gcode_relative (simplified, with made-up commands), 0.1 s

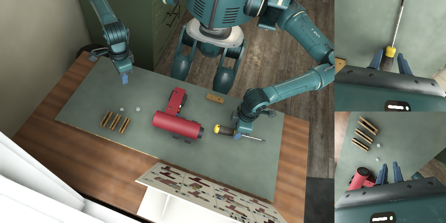R 488 -237 155, 1 0 -100, -65 -76 -1, 16. L 481 229 43, 1 0 -100, 99 14 1, 42. Base. Camera 973 99 839, -51 -16 -85, -36 93 3

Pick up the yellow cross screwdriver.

T2 G91 G1 X-0.2 Y0.1 Z-3.6
